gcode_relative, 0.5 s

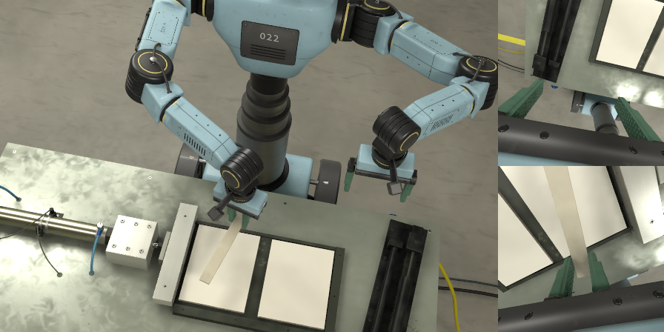R 507 13 102, -3 1 -100, -26 -96 0, 23. L 468 297 259, 0 0 -100, 0 -100 0, 110. Camera 1393 125 1550, -58 -7 -81, -19 98 5

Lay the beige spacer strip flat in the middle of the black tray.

T1 G91 G1 X16.8 Y63.7 Z-5.7 A0.1 B-0.2 C13.8 S0.0
